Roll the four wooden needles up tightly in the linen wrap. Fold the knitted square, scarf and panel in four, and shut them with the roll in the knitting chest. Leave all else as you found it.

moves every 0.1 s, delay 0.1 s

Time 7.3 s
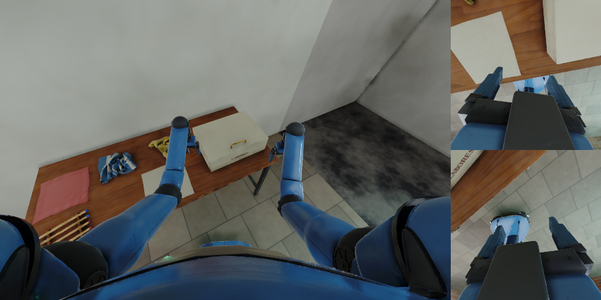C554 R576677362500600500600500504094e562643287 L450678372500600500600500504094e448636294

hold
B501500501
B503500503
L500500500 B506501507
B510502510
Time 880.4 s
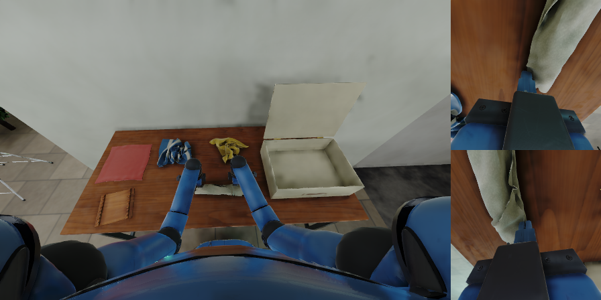C554 R515709340500600500495500600002e545651266 L462713339500600500505500400000e450652260

hold
hold
hold
hold
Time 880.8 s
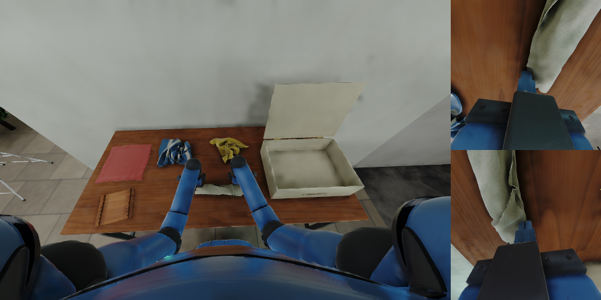C554 R515709340500600500495500600002e545651266 L462713339500600500505500400000e450652260

hold
hold
hold
hold
hold
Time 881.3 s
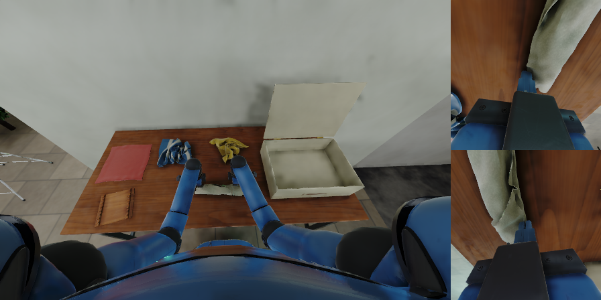C554 R515709340500600500495500600002e545651266 L462713339500600500505500400000e450652260

hold
hold
hold
hold
hold
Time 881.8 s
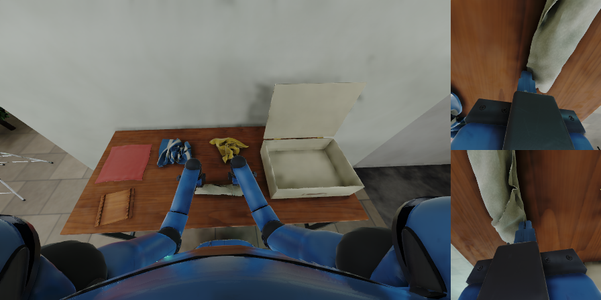C554 R515709340500600500495500600002e545651266 L462713339500600500505500400000e450652260

hold
hold
hold
hold
hold
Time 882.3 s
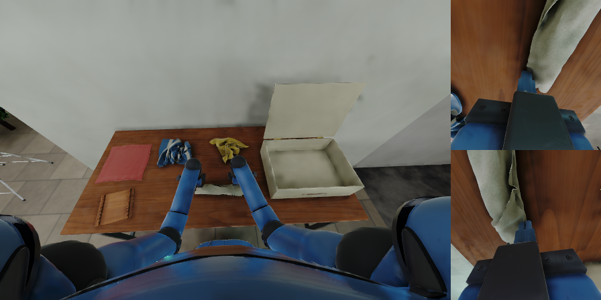C554 R515709340500600500495500600002e545651266 L462713339500600500505500400000e450652260

hold
hold
hold
hold
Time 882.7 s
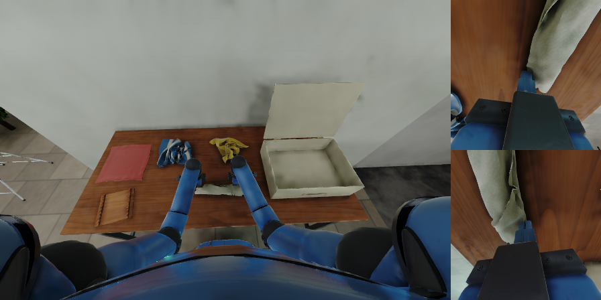C554 R515709340500600500495500600002e545651266 L462713339500600500505500400000e450652260

hold
hold
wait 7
L500501500
hold
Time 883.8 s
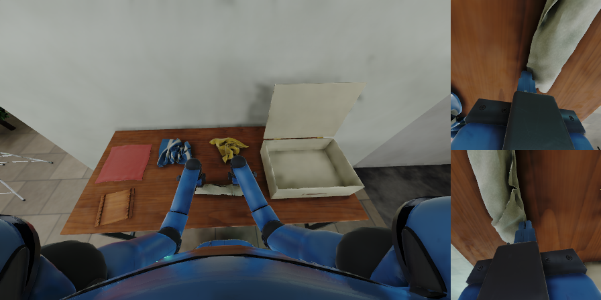C554 R515709340500600500495500600002e545651266 L462714339500600500505500400000e450652260

hold
hold
L500502500
hold
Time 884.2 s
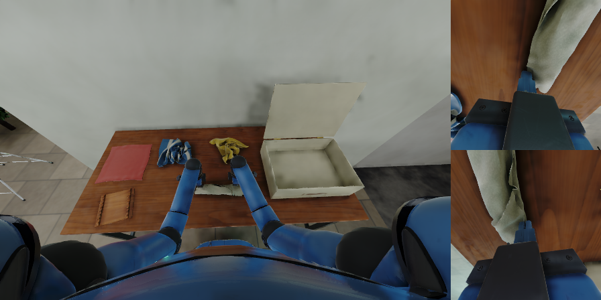C554 R515709340500600500495500600002e545651266 L462714339500600500505500400000e450652260

L499501501
L499501503
L500501504
L500501505
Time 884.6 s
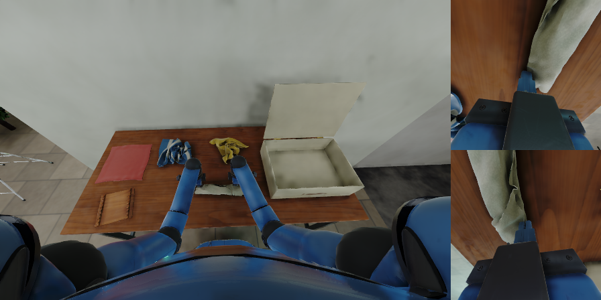C554 R515709340500600500495500600002e545651266 L462714340500600500505500400000e450652261

L500501506
L499501507
L499501507
L500501506
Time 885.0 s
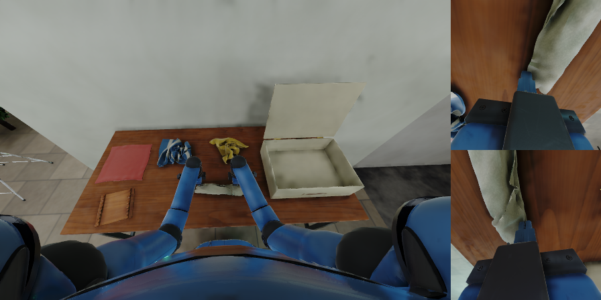C554 R515709340500600500495500600002e545651266 L462714342500600500505500400000e450651264

L500501506
L499501506
L499501506
L500501505
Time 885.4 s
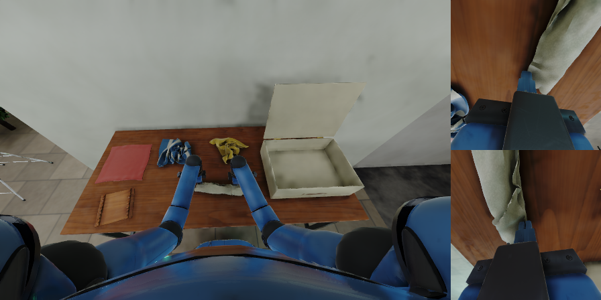C554 R515709340500600500495500600002e545651266 L462714344500600500505500400000e450650266

L500501504
hold
hold
hold
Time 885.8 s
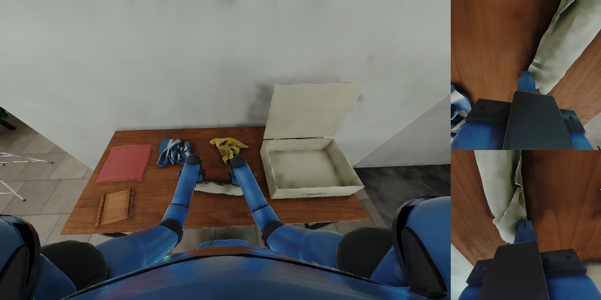C554 R515709340500600500495500600002e545651266 L462714345500600500505500400000e450650267

hold
L500498501
L500495501500500500512
L500493500
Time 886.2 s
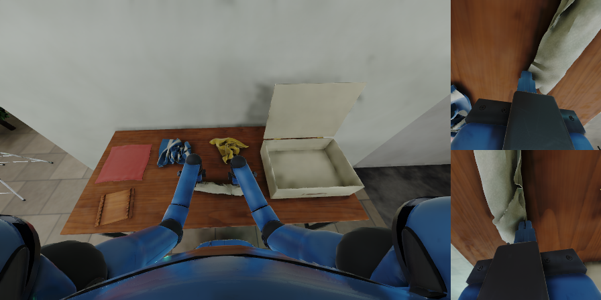C554 R515709340500600500495500600002e545651266 L462713345500600500505500400000e450650266

L500491498500500500524
L500493495
L501495494
L501497494
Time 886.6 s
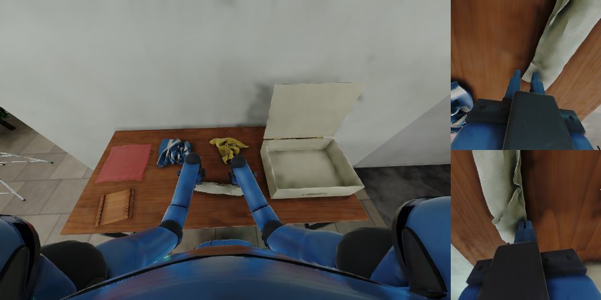C554 R515709340500600500495500600002e545651266 L462710344500600500505500400024e450651265

L500499496
L500500498
hold
hold
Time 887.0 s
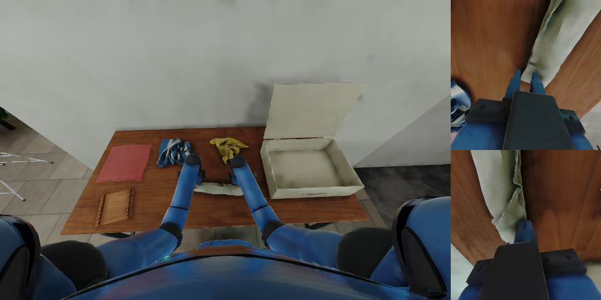C554 R515709340500600500495500600002e545651266 L462710342500600500505500400024e450651264

hold
hold
L498503498501504500496
L496505496501508500500
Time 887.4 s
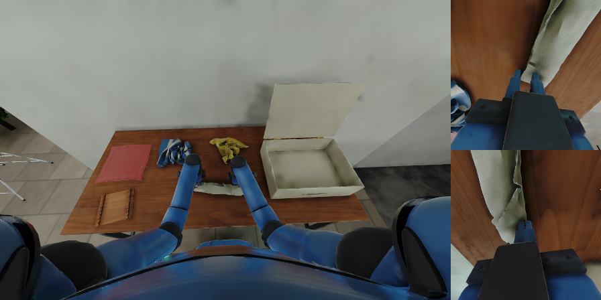C554 R515709340500600500495500600002e545651266 L462710342500600500503500400024e450651263

L497506497500509500500
L499506499500508500500
L500505500500505500500
L500505499
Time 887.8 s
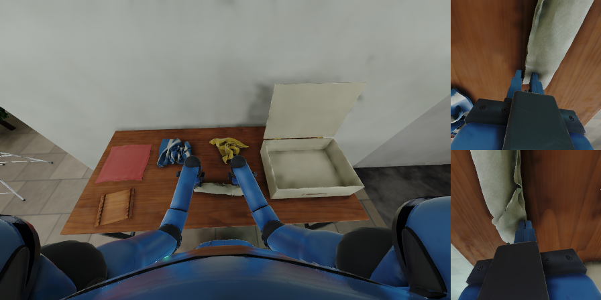C554 R515709340500600500495500600002e546651266 L461712342500600500492500400020e450651262

L500504499
hold
L500502500
hold
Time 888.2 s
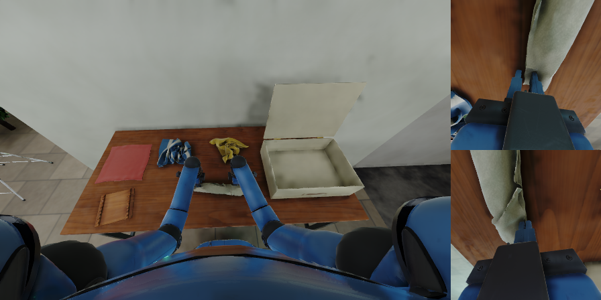C554 R515709340500600500495500600002e545651266 L461714342500600500491500400020e450651262

hold
hold
hold
hold
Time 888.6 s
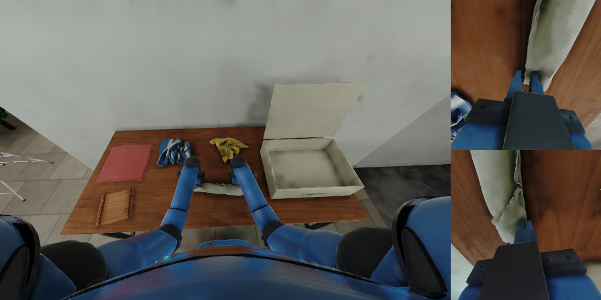C554 R515709340500600500495500600002e545651266 L461714342500600500491500400020e450651262

L500502499
hold
L500503500
hold
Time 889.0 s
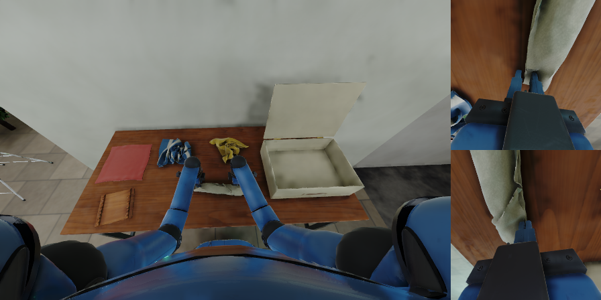C554 R515709340500600500495500600002e545651266 L461714342500600500491500400020e450651262

hold
hold
hold
L499503499500500500496
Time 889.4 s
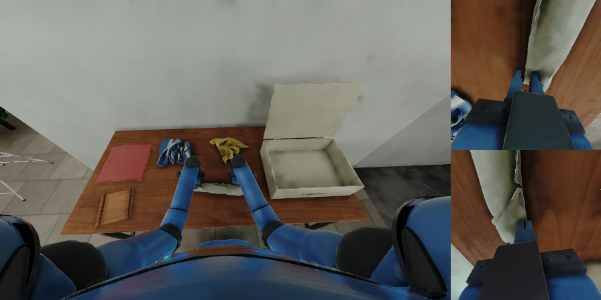C554 R515709340500600500495500600002e545651266 L461714342500600500491500400020e450651263

hold
hold
R500500500
L500503500500500500496
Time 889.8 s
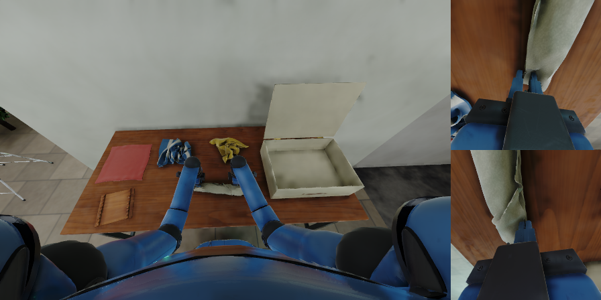C554 R515709340500600500495500600002e545651266 L461714342500600500491500400016e450651263

L500503499
L500503499500500500496
L500503498
L500503497
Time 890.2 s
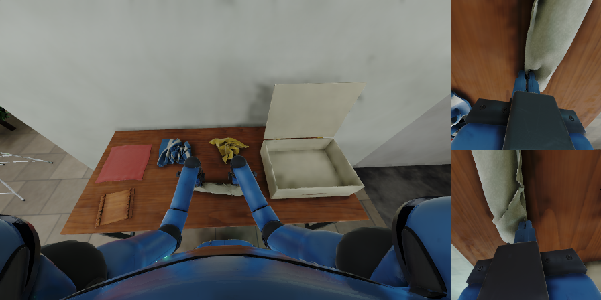C554 R515709340500600500495500600002e545651266 L461714341500600500491500400008e450651262

L499503496
L499503496
L499503495500500500495
L500503495
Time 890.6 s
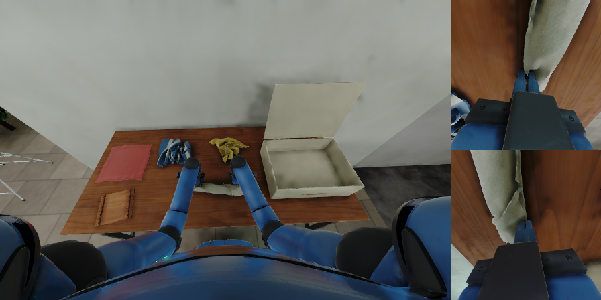C554 R515709340500600500495500600002e545651266 L461714340500600500491500400002e449652261

hold
hold
L499503498
hold
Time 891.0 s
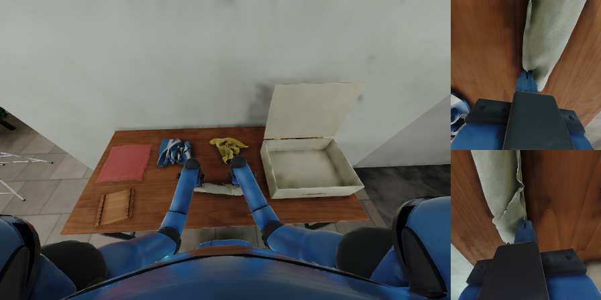C554 R515709340500600500495500600002e545651266 L461714339500600501491501400002e449652260

hold
hold
hold
hold
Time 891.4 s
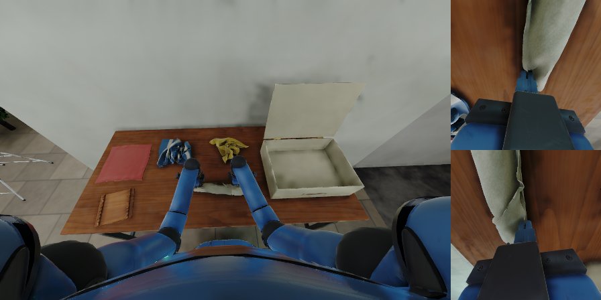C554 R515709340500600500495500600002e545651266 L461714339500600501491501400002e449652260

hold
hold
hold
R500498500 L500501498
